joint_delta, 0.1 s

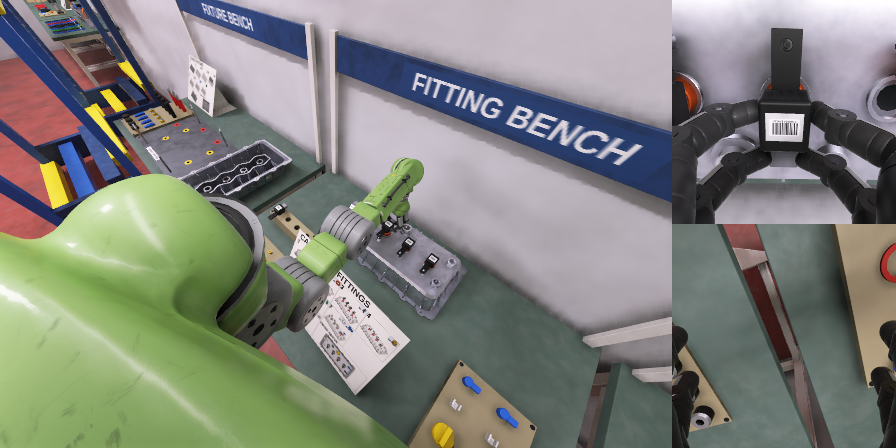R joints 77 -51 90 71 123 144 -19, 147 -495 167, 0 0 -100, 42 91 0, 126, tips 18 -74 147, 18 74 147, -18 74 147, -18 -74 147. L joints 0 27 49 15 36 -111 -62, 633 202 117, -1 0 -100, 14 99 0, 28, tips 18 22 145, 18 -22 145, -18 -16 144, -18 16 143. Torso joints 844. Base. Head 38 53. Camera 90 44 808, 47 37 -80, 61 -79 0

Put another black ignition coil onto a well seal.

R504499501500501500497500i500500500m500500500 L499490491509491519491485t500476489i500533484m500528485r500473486 B501500500 E499500
